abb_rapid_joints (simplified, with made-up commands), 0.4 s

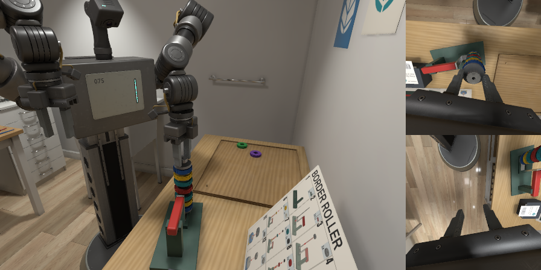R joints 150 40 -118 135 -67 40 -130, 360 -260 1153, 0 0 -100, 74 67 0, 45. L joints 129 -7 -131 91 -43 38 -151, 522 7 1044, 0 0 -100, -34 94 0, 43. Torso joints 725. Camera 992 -359 1377, -66 63 -40, 69 73 1
T_ROB_R: MoveAbsJ [149.6,39.7,-117.8,135.4,-67.1,40.2,-129.6], v10, fine, tool0;
T_ROB_R: g_MoveTo 44.7;
T_ROB_L: MoveAbsJ [128.9,-7.1,-131.4,90.6,-42.8,38.0,-151.0], v10, fine, tool0;
T_ROB_L: g_MoveTo 42.6;
Set_torso [725.5];

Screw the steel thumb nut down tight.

T_ROB_R: MoveAbsJ [149.6,39.8,-117.7,135.6,-67.1,40.2,-129.5], v10, fine, tool0;
T_ROB_L: MoveAbsJ [130.8,-6.8,-130.9,90.4,-43.3,40.1,-151.7], v40, fine, tool0;
T_ROB_L: g_MoveTo 44.6;
